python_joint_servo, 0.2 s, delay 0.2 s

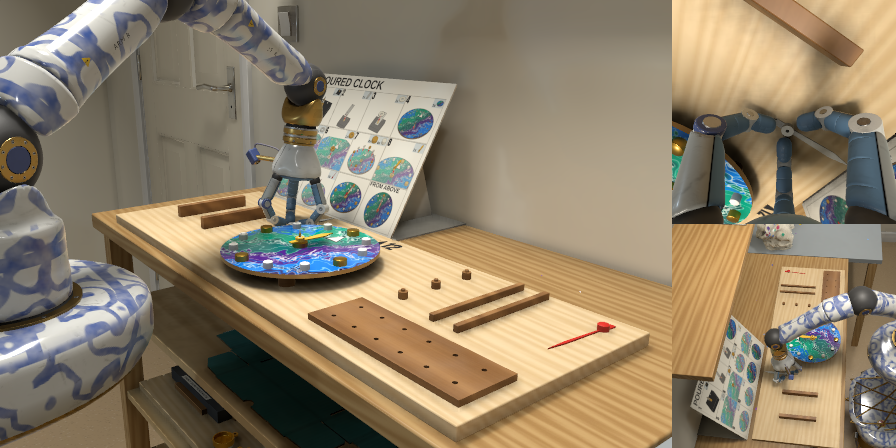R joints -26 51 -11 74 13 65 13, 559 192 19, -15 0 -99, 99 -1 -15, 25, tips 0 -19 132, 21 12 132, -17 10 133. Torso joints 490. Base. Camera -52 -783 355, 57 78 -28, 81 -59 -1
arm.servo_j([-0.462, 0.882, -0.198, 1.292, 0.218, 1.132, 0.220])
arm.gripper.move(0.025)
arm.move_thumb(0.000, -0.019, 0.132)
arm.move_index(0.021, 0.012, 0.132)
arm.move_middle(-0.017, 0.010, 0.133)
torso.move(0.490)
base.move(0.000, 0.000, 0.000)

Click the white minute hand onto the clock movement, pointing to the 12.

arm.servo_j([-0.463, 0.855, -0.201, 1.286, 0.212, 1.166, 0.225])
arm.gripper.move(0.027)
arm.move_index(0.020, 0.012, 0.133)
